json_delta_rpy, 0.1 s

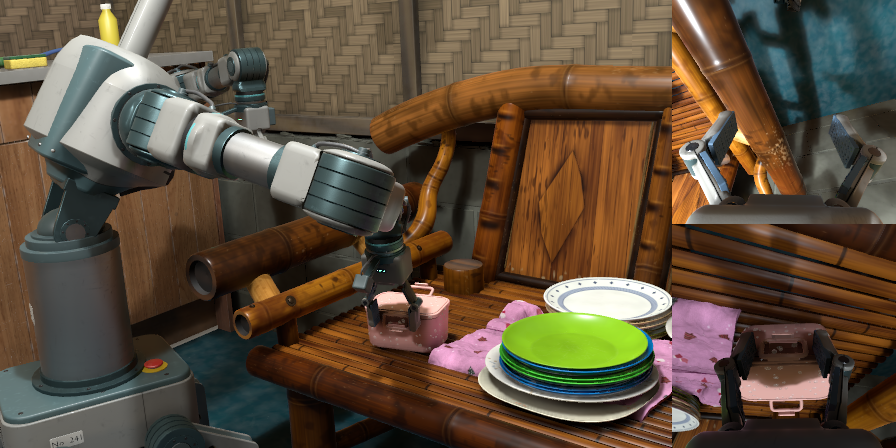R 470 -286 67, 13 9 -99, -58 82 0, 63. L 424 158 281, 0 0 -100, 0 100 0, 96. Base. Camera -199 -1374 577, 45 86 -25, 88 -48 -7

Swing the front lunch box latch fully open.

{"right": {"position": {"x": -0.4, "y": -0.3, "z": 0.0}, "rotation": {"roll": 0.0, "pitch": 0.3, "yaw": 0.0}, "grip": 0.55}}
